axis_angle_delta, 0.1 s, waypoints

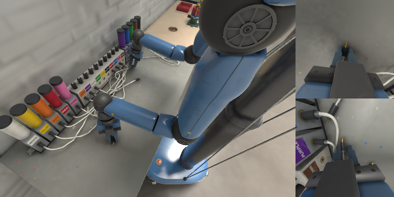R 528 -188 880, 21 -3 -98, -97 -12 -20, 24. L 333 308 855, -19 21 -96, 75 67 0, 22. Base. Camera 99 460 1507, 25 -55 -80, -88 -47 5

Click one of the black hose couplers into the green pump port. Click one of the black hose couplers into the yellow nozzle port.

right position: 0.3 -0.1 0.0; rotation: -0.38 -0.80 -0.47 0.4; gripper: 2.4
left position: 0.1 0.0 0.0; rotation: -0.30 -0.47 -0.83 0.2; gripper: 0.0
base: 0.0 0.0 0.0
